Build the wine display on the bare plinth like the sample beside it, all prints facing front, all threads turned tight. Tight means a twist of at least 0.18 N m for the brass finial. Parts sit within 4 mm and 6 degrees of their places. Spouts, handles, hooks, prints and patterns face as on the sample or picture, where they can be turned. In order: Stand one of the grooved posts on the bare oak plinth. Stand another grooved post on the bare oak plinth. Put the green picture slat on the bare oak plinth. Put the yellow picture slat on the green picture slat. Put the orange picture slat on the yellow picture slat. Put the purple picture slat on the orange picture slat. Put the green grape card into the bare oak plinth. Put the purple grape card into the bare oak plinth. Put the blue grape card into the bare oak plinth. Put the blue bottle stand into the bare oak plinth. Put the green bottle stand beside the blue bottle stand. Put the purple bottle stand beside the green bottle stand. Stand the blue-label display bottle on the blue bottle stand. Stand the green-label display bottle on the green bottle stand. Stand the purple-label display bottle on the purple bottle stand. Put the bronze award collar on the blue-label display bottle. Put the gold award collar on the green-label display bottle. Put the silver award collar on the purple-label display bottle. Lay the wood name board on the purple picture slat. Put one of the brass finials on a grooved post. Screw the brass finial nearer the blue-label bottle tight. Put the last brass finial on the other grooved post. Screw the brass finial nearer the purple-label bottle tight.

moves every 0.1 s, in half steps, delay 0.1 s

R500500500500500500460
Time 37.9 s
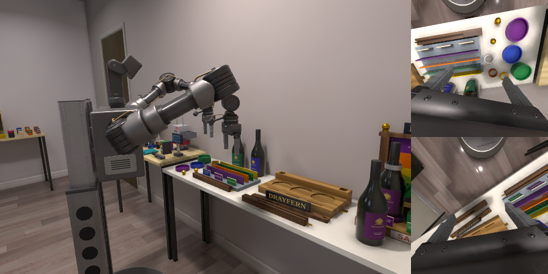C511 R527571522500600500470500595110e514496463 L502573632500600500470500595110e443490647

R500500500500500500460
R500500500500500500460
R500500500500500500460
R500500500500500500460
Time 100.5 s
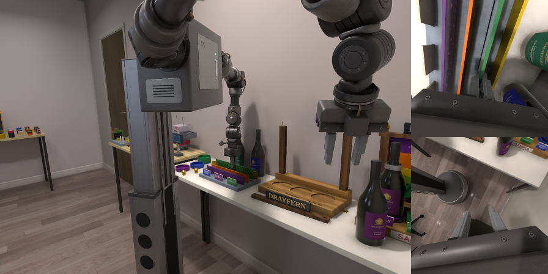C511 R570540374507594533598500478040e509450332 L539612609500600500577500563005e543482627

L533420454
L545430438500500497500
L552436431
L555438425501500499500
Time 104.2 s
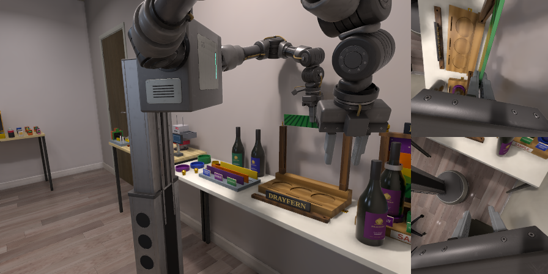C511 R570540374507594533598500478040e509451332 L627545545508599507577490564005e590452586

L500508500
L499504499
L497504497
L496506496
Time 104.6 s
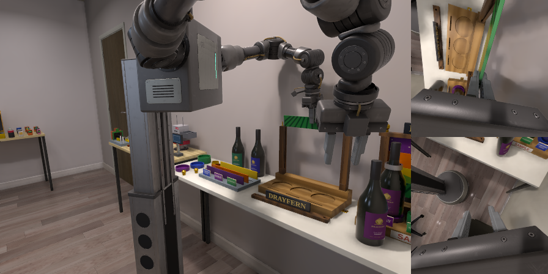C511 R570540374507594533598500478040e509451332 L627546545508599507577489563005e590453586

L497508497
L501510501493500507500
L503516503489500514500
L503512503490500510500
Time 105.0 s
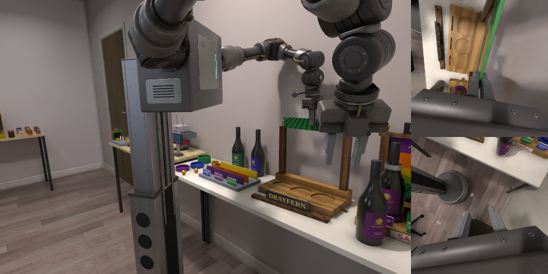C511 R570540374507594533598500478040e509451332 L627548545503600503577496564005e590455587

L501504501
hold
hold
hold
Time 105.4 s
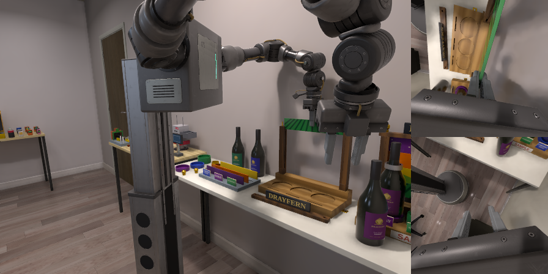C511 R570540374507594533598500478040e509451332 L627549545502600501577498564005e590455588

hold
L500516500501500501500
L500534500
L499558501
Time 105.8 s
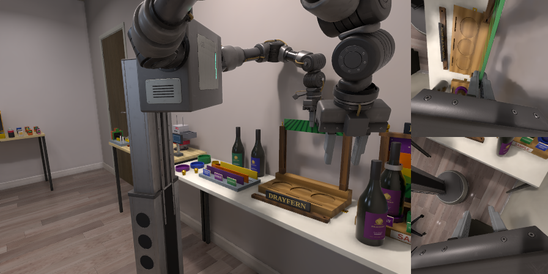C511 R570540374507594533598500478040e509451332 L627554545501600501577498564005e591457587

L501574501
L500586503499500501500e512544487
L500586500e511550491
Re500498500 L500586500e507562493
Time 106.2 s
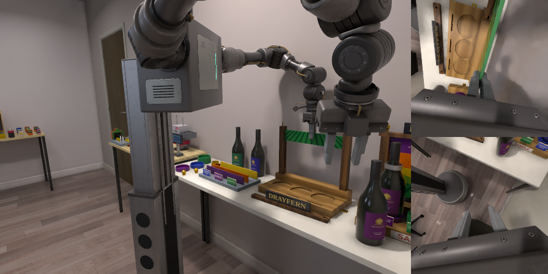C511 R570540374507594533598500478040e509451332 L627569546500600501577499564005e593467584

L500584500499500499500e507562490
L499586501e507554484
L499584501
L499582501
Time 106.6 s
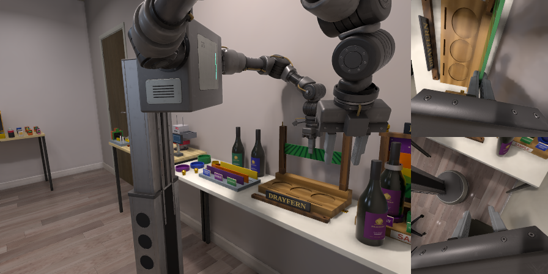C511 R570540374507594533598500478040e509450332 L627589546500600500577499564005e595479581

L500582500
L500570500
L501552501500500500500
L500530500
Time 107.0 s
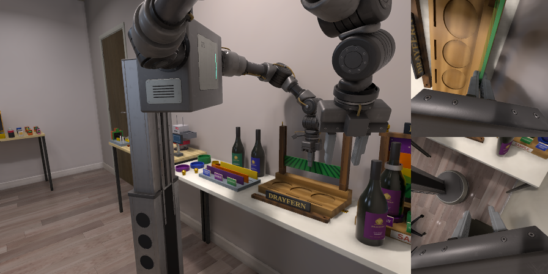C511 R570540374507594533598500478040e509450332 L628602546500600500577500564005e595489576

L500516500
L500506500500500500500
hold
hold
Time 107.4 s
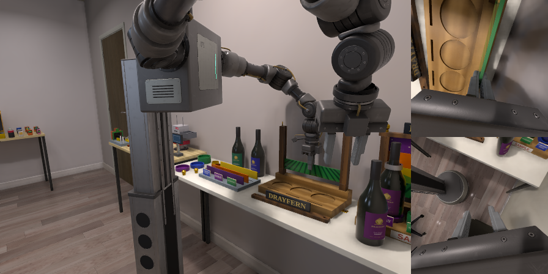C511 R569540374507594533598500478040e509450332 L628604546501600500577499564005e595490575

hold
L499504501500500500526
hold
L499502501
hold
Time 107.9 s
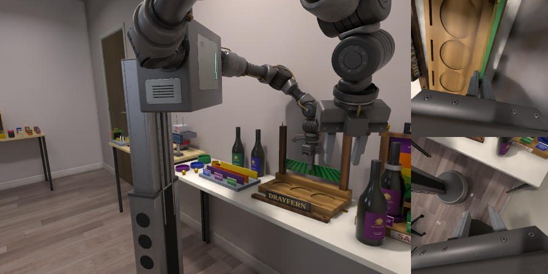C511 R570540374507594533598500478040e509450332 L627604546500600500577499564028e595491575

hold
hold
hold
hold
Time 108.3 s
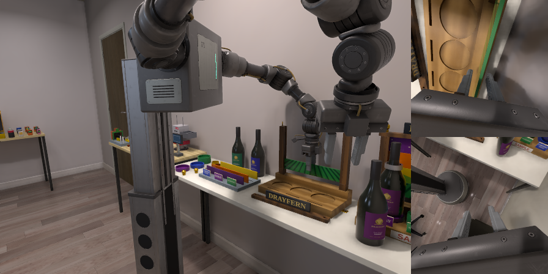C511 R570540374507594533598500478040e509450332 L627604546501600500577499564031e595490576

L500492500
L500476500
L496456499e500466514
L490440496500502500500e499452518
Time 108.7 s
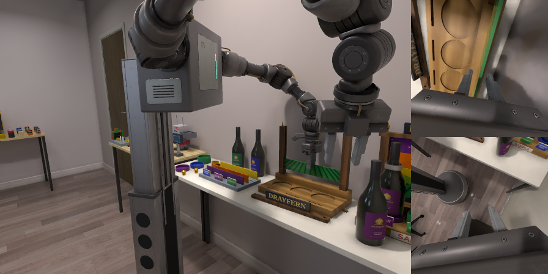C511 R570540374507594533598500478040e509450332 L627599546501600500577499564031e595487577

L469448492500506500500e495462523
L439476483499512501500
L415502483499518501500
L408516487500520500500e480520533
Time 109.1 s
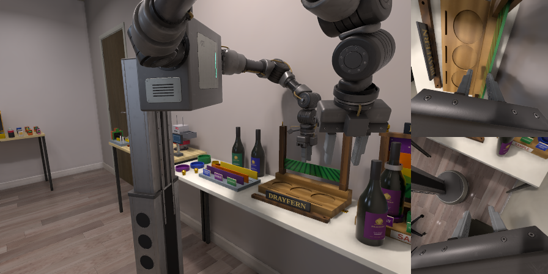C511 R570540374507594533598500478040e510450332 L614593543501600500583500556031e593482583

L407522500501522501500e477528533
L410524514501522501500e475524535
L416526528500522500500e470518540
L421532543500520500500e464518546
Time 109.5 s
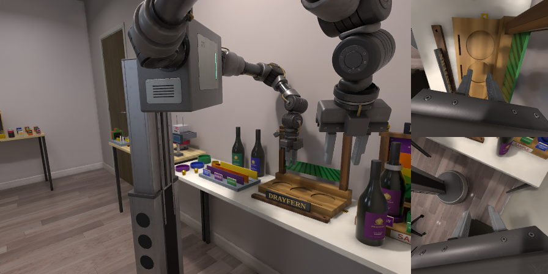C511 R570540374507594533598500478040e509450332 L596599547501600500591499542031e588487590

L424536557499520501500e452522556
L425538567499520501500e442522564
L437532564500518500500e448514555
L450524549500516500500e461508538
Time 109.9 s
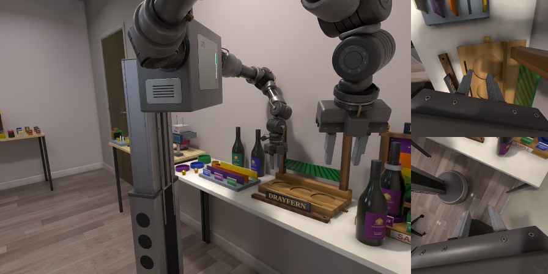C511 R570540374507594533598500478040e509450332 L582606559500600500596500529031e578491602

L471514528500510500500
L488506510
hold
hold
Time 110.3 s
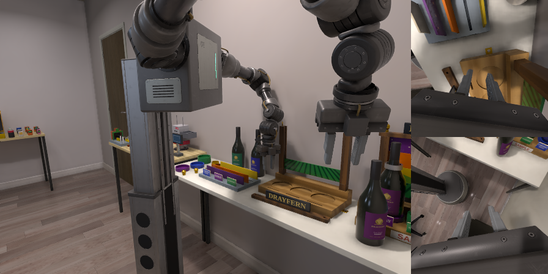C511 R570540374507594533598500478040e509450332 L579607562500600500596500526031e575492605

L501500501
B500500504
B500500515
B500500531
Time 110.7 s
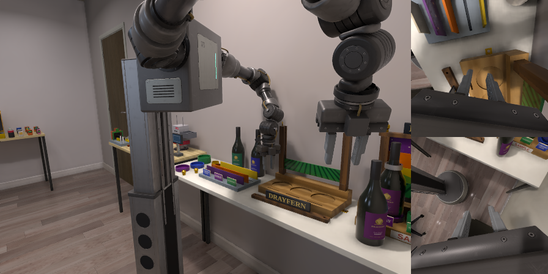C511 R571540375507594533598500479040e512450332 L578607563500600500596500528031e573492606

R503500503 L499500501 B500500547
L499502504 B500500559
R502498507 B500500567
L499500504 B500500570
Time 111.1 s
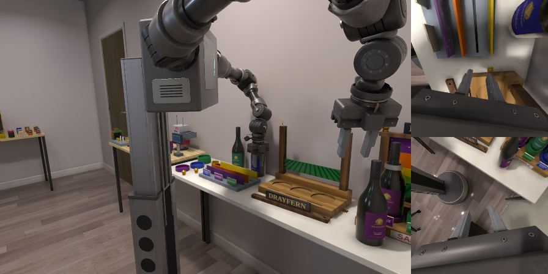C511 R588540393501594534600500496040e536450341 L563607580500600500590500543031e551492621

B500500570
L499498499 B500500565
B500500555
B500500543
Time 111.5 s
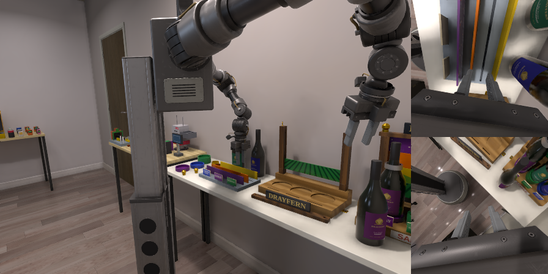C511 R604540419494594533599500517040e562450356 L541607596500600500579500561031e523492633

R500500497 B500500528
L503500497 B500500512
R498500493
L501498496
